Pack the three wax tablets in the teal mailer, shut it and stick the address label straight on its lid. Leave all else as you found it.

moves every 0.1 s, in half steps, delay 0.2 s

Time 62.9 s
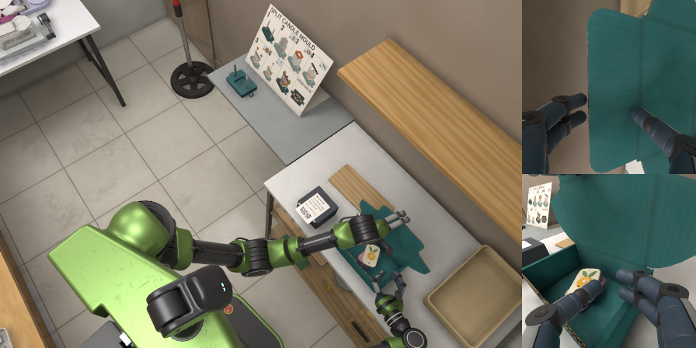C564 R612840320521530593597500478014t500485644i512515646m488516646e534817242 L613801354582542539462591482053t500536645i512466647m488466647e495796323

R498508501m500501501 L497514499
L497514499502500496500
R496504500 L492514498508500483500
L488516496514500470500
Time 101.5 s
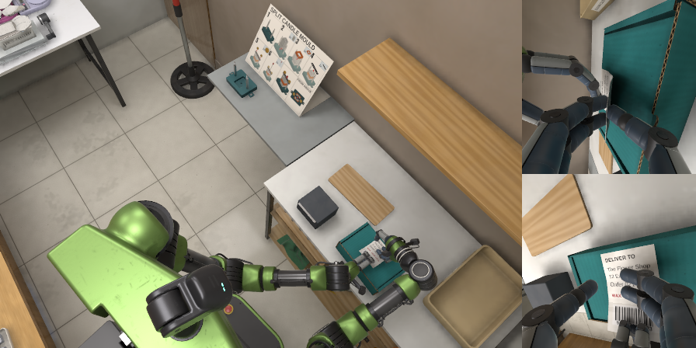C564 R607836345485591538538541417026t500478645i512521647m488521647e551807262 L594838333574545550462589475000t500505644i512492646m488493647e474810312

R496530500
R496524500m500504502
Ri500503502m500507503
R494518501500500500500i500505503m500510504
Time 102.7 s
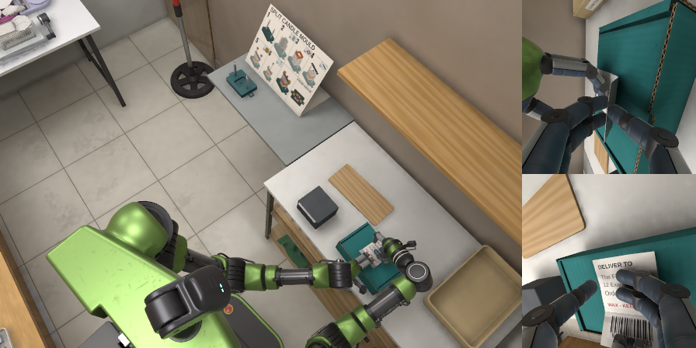C564 R607841345486591538539541417021t500478645i512517645m488515645e550808262 L594839333572549549460587472000t500508645i512492646m488493647e475810312

Rm500522505 Lt500508499i500491500m500491500
Ri500515505m500523506 L493498497t500509499i500493501
Ri500516505m500523505 L493498497t500507499
Ri500516505m500524505 L492498495t500503498i500498500
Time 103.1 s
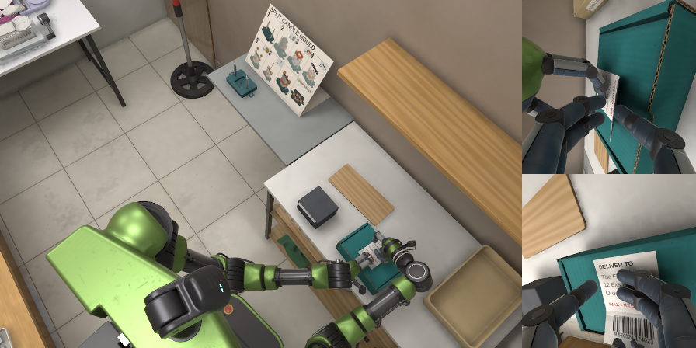C564 R607841346486591539539541417022t500478645i512518645m488516645e550808262 L593838332573549549460587472011t500515646i512487646m488487647e475810312

Rm500525505 L492498495
Ri500517504m500525505 L491498494
Rm500526505 L489496493t500497499
Ri500518505m500527505 L489496493t500496499
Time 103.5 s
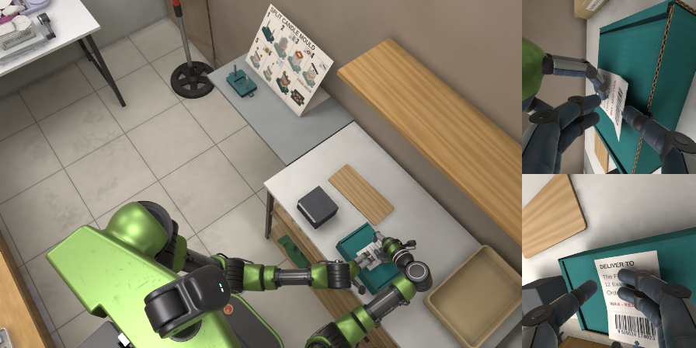C564 R606840346486591539538541417023t500478645i512519646m488517646e550808262 L593838332573548549460588472025t500524645i512482647m488482647e474810312

Rm500528505 L488496491t500495499
L488498491t500495499
Ri500519504m500529504 L486496490t500495499
Rm500529504 L485496491t500495498
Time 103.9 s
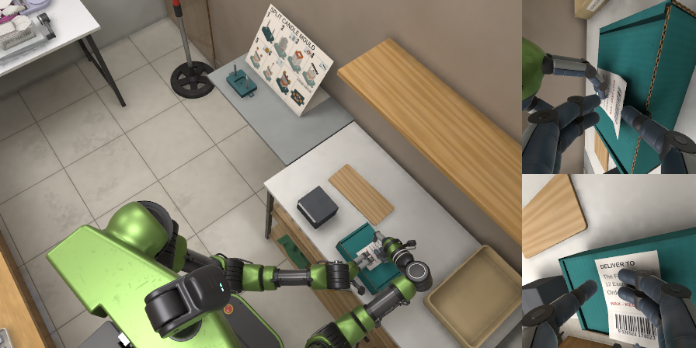C564 R606840346486591539538541417023t500478645i512519646m488518646e550808262 L592838332573548549461588473023t500522646i512482646m488482647e473810312

Ri500519504m500530504 L484496489t500495498
L484496489
L484496489
L490498495t500501501
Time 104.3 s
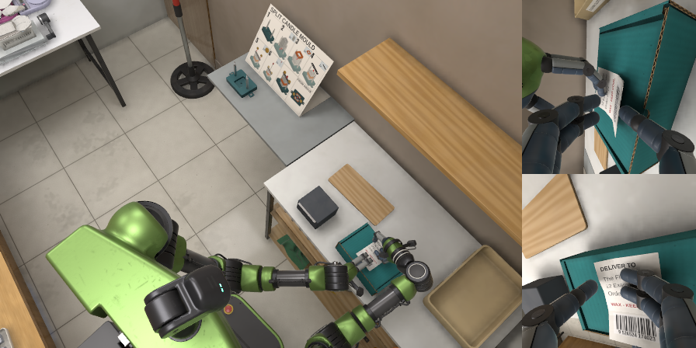C564 R607840345486591539538541417027t500478645i512523647m488521647e550808262 L591838331573548549460588473021t500520645i512482646m488482647e472811312

Ri500515503
Ri500514503 Lt500502501
hold
Ri500513503m500525503
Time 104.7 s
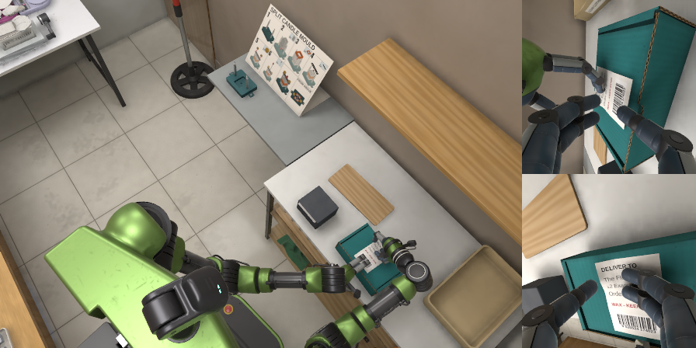C564 R606840345487591539539541417028t500478645i512523647m488522647e550808262 L588837329573548549460587472020t500519645i512482646m488482647e471812311

hold
Ri500512503
L503502501
Rm500524503 L504504502
Ri500511503
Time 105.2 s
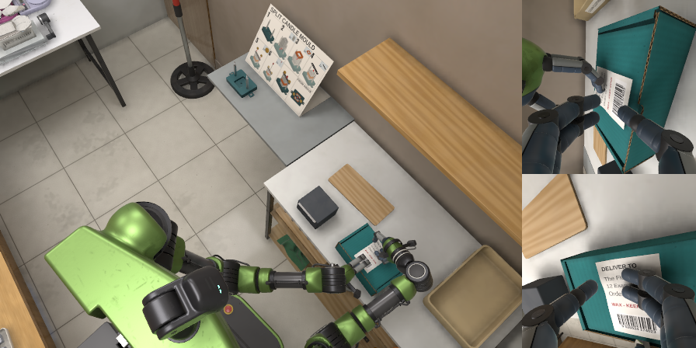C564 R606840345487591538538541417027t500478645i512523647m488522647e550808262 L589837329573548549460587472020t500519645i512482646m488482647e471812312

hold
Ri500511503
Ri500510503
Rm500524504
R494520499 L494498499t500507500i500493500m500493500
R487504498501502502500i500509503m500523504 L481492493t500510500i500490500m500490500
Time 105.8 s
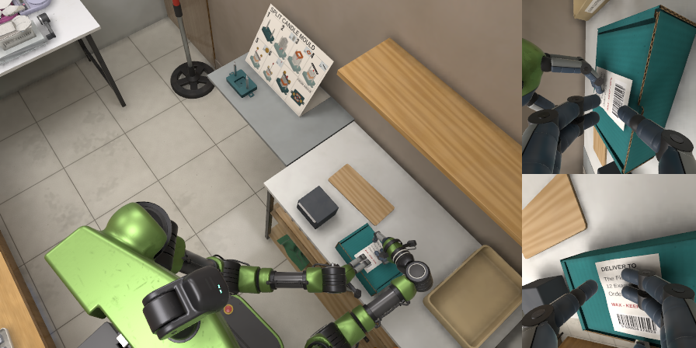C564 R607840345487591538538540417027t500478645i512523647m488522647e550808262 L589838329573548549460587472020t500519645i512482646m488482647e471811312

R487492498 L458486489
R499492506 L428484486
R511502510500502500500i500504501m500518502 L399488489
R515524509500502500500i500501500m500514501 L382492500
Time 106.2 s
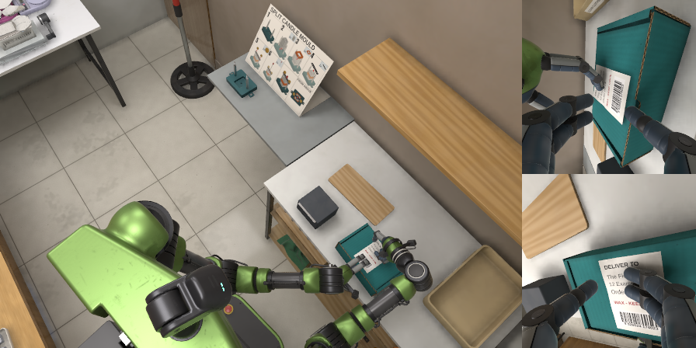C564 R606839346486591538537541417032t500478645i512527649m488527649e549808262 L585837328573549548460587472038t500528645i512473646m488473647e469813311

R510538505i500495498m500510501 L383496509
R505540504i500493498m500508501 L398500514
R500528504i500494498m500508502 L426502513
R496506505i500496499m500509503 L460504511
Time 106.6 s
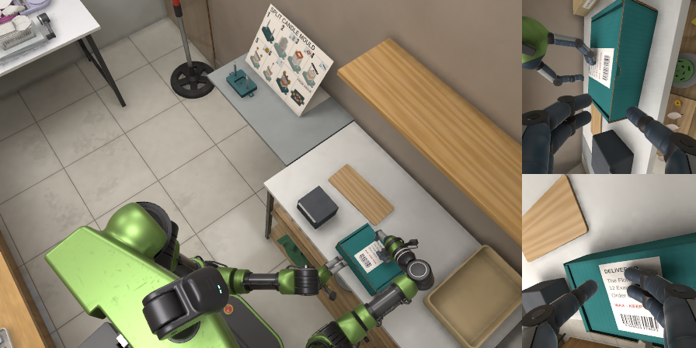C564 R608839346487592538536540416030t500478645i512524647m488526646e551807263 L563835327573548548460588473040t500529645i512472646m488472647e448818312

R484492501m500510505
R462490484i500499500m500509504
R445502473i500501500m500506503
R449524471m500503501
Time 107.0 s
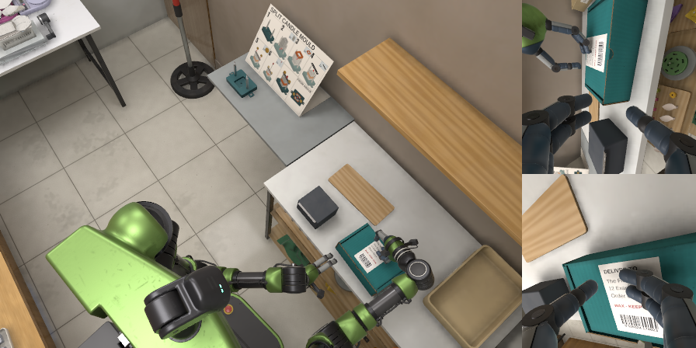C564 R607839346487592538537540416029t500478645i512520646m488528649e550808262 L559836329573549548460587472040t500529645i512472646m488472647e443819313

R468536482m500502501
R486536492m500503501
R492520498m500507503
R490498499i500502501
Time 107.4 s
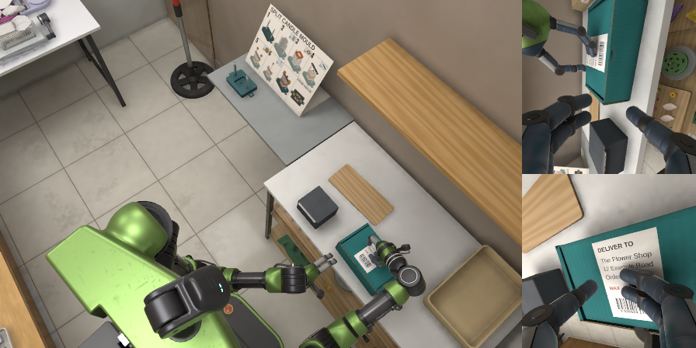C564 R601840342488591539537541416025t500478645i512520646m488520646e544811258 L558835328573548549460587473040t500529645i512472646m488472647e443819313

R477484493i500504502m500512504
R457484480m500512504
R445496468i500501501m500510503
R452520471m500506501
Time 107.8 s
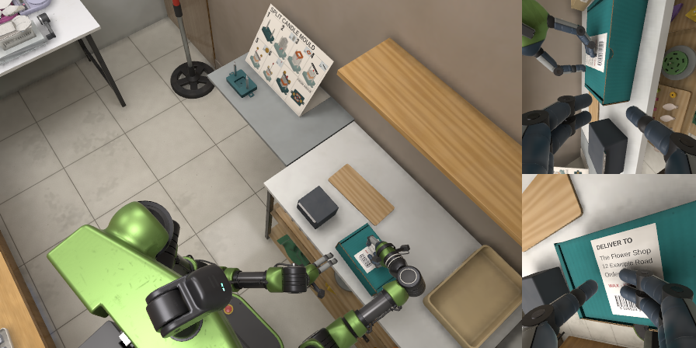C564 R600840342487591538537540416027t500478645i512521647m488523648e544811258 L559836329573549549460587472040t500529645i512472646m488472647e443819313

R471536483i500499500m500503500 L496498498
R486534492m500503500
R493518500
R492494503i500503501
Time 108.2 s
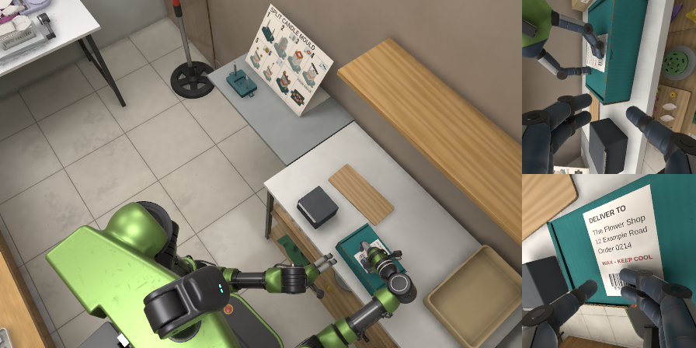C564 R593841337488591539537541416024t500478645i512519646m488520646e537814253 L558835328573548549460587473040t500529645i512472646m488472647e443819313

R492462503i500505502m500511504
R492424503i500505501m500511503
R494396499i500502500m500505501
R496392498i500500499m500496499
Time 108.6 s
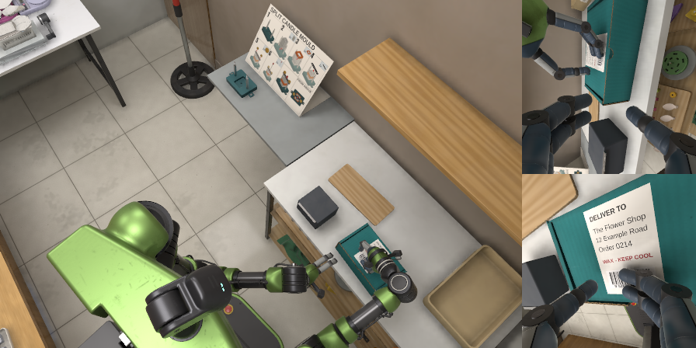C564 R593838337487591538537540416028t500478645i512521647m488525648e537814253 L559835329573549549460587472040t500529645i512472646m488472647e443819313

R496412498i500499500m500493498
R497448499
hold
hold
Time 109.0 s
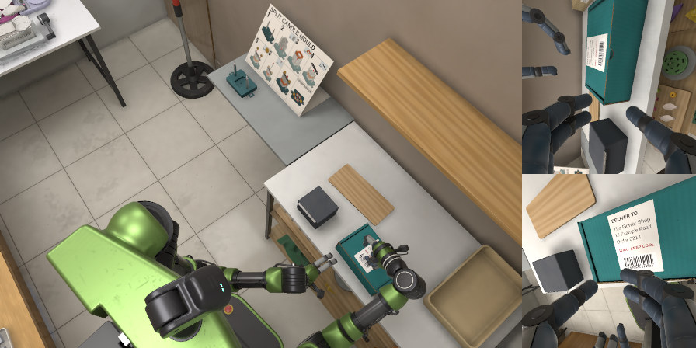C564 R593822337487591539537541416027t500478645i512521646m488523647e541813256 L558835328573549549460587472040t500529645i512472646m488472647e443819313

hold
R497498499
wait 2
L494498499
L493498497
hold
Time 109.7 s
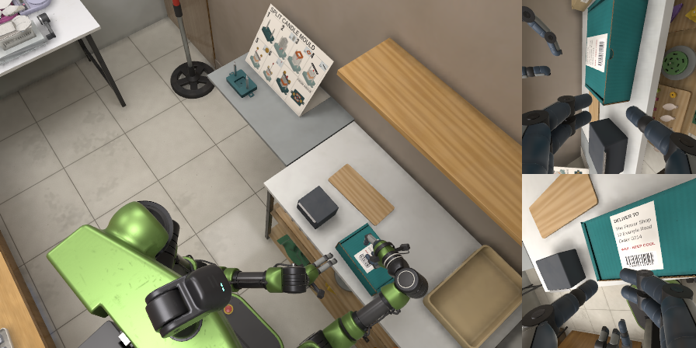C564 R593820337486591539537541416026t500478645i512521647m488521647e542812256 L558835329573549549460587472040t500529645i512472646m488472647e443819313

hold
hold
hold
hold
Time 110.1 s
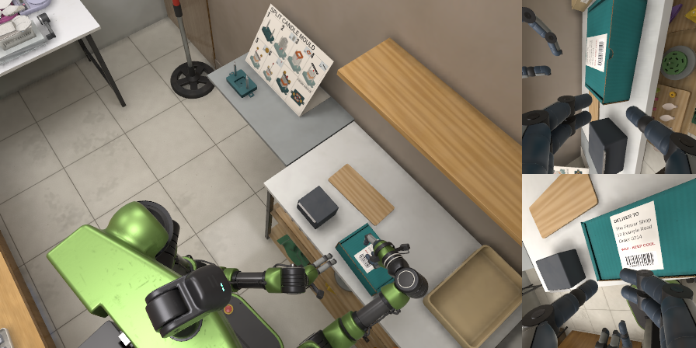C564 R592820337486591539537541416026t500478645i512521647m488521647e542812256 L558835328573549549460587472040t500529645i512472646m488472647e442819313

hold
hold
hold
hold
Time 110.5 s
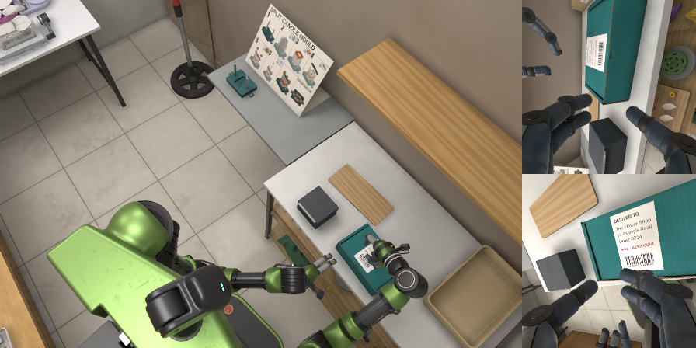C564 R593820337486591539537541416026t500478645i512521647m488521647e542812256 L558835328573549549460587472040t500529645i512472646m488472647e442819313

hold
hold
hold
hold
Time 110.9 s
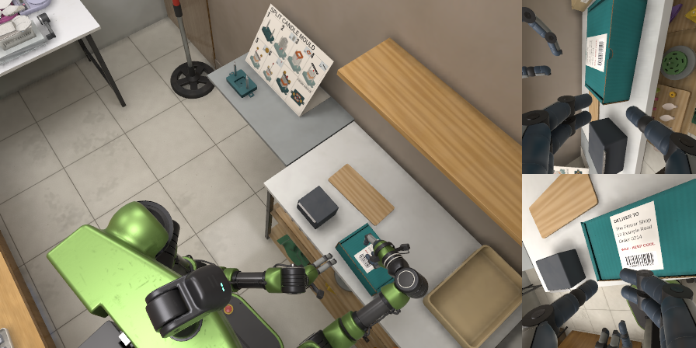C564 R593820337486591539537541416026t500478645i512521647m488521647e542812256 L558835328573549549460587472040t500529645i512472646m488472647e442819313

done
